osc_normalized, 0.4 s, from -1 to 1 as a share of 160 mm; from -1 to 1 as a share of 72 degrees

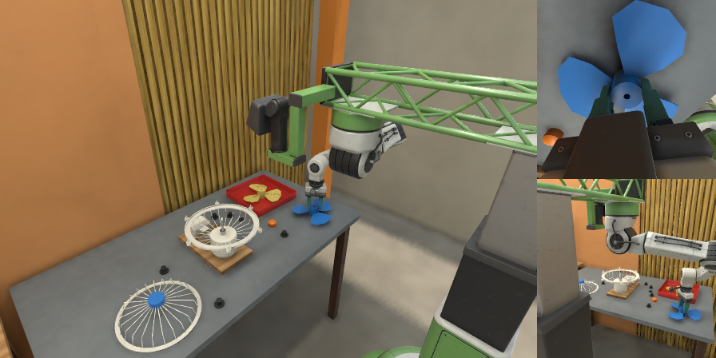R 637 -263 41, 0 0 -100, -78 -62 0, 43. Base. Camera -92 765 873, 62 -62 -48, -71 -71 -1

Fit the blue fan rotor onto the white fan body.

[0.001, 0.009, 0.160, 0.000, 0.000, 0.000, 0.31, 0.000, 0.000, 0.000]
